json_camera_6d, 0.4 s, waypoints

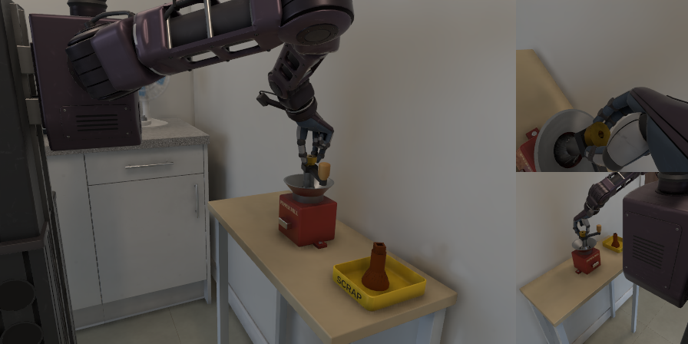R 117 -31 816, -2 96 27, 73 -17 66, 24, tips 12 21 104, 20 58 105, 5 57 105, -8 35 48, -18 35 43. Base. Camera 386, 1 -96 -28
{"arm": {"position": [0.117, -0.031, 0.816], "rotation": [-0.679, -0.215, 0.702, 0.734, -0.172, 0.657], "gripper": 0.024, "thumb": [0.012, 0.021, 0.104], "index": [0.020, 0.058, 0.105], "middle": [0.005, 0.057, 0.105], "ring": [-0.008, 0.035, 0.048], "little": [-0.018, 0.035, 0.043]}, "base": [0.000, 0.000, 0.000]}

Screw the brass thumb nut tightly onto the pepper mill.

{"arm": {"position": [0.117, -0.032, 0.816], "rotation": [0.188, -0.269, 0.945, 0.982, 0.071, -0.175], "gripper": 0.010, "thumb": [0.015, 0.042, 0.097], "index": [0.018, 0.046, 0.102], "middle": [0.005, 0.047, 0.101], "ring": [-0.008, 0.035, 0.047], "little": [-0.018, 0.035, 0.043]}, "base": [0.000, 0.000, 0.000]}
